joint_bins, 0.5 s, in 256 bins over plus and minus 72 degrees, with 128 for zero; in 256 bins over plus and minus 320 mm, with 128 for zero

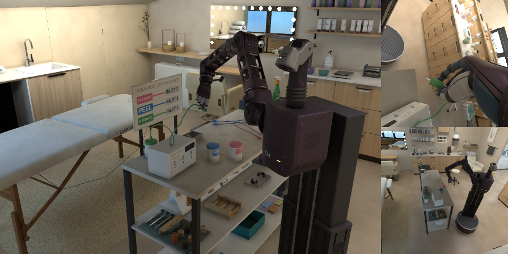R joints 13 145 -87 91 12 78 18, 127 -532 1227, 21 -19 -96, 40 91 -9, 5, tips 13 30 104, 20 51 105, 1 43 105, -8 36 47, -18 35 42. Torso joints 793. Base. Camera 826 842 1713, -39 -85 -35, -91 42 0

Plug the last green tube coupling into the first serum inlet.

127 128 129 129 128 127 128 0 128 128 128 128 128 128 128 128 128 128 128 128 128 128 128 128 130 128 128
